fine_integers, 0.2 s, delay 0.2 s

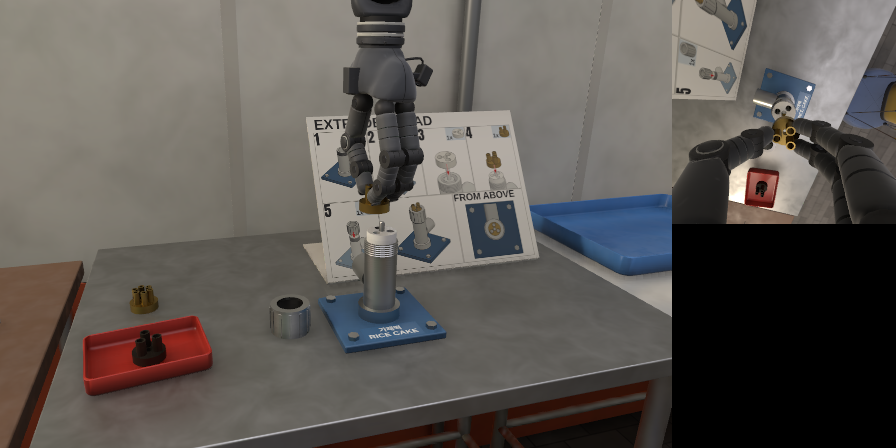R 777 -63 214, 0 1 -100, -100 4 0, 24, tips 0 -24 176, 15 21 178, -15 23 178. Camera 208 360 401, 80 -51 -33, -53 -85 1
77703,-6326,21390,-21751,22600,133,2369,0,-2416,17639,1517,2090,17770,-1517,2316,17788

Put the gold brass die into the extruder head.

77881,-7091,21005,-20349,23818,-22,909,0,-1350,17294,1517,1250,17501,-1517,1509,17545
